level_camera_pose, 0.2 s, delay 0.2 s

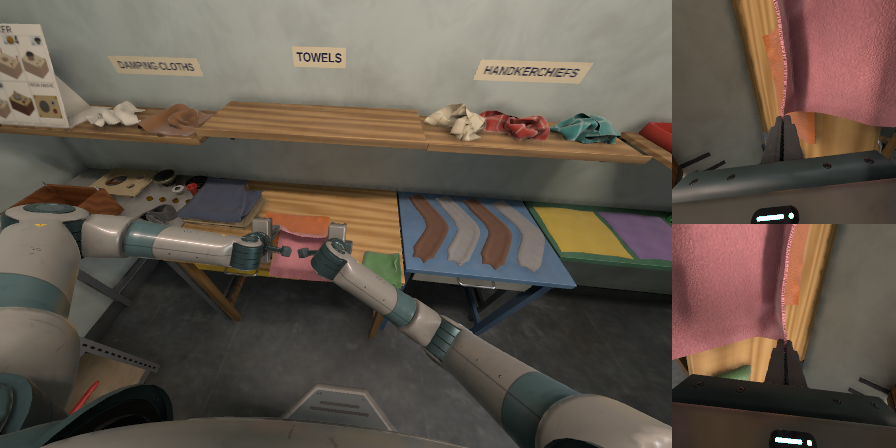R 23 605 498, 15 59 79, 6 -80 59, 3. L -215 605 525, 1 59 81, -6 81 -58, 3. Base. Camera 1486, 0 74 67, 100 0 0
R506651375515559579506420559003 L446651381501559581494581442003 B500500500

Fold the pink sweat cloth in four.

R506652374515558580506419558000 L446652380501558582494581442000
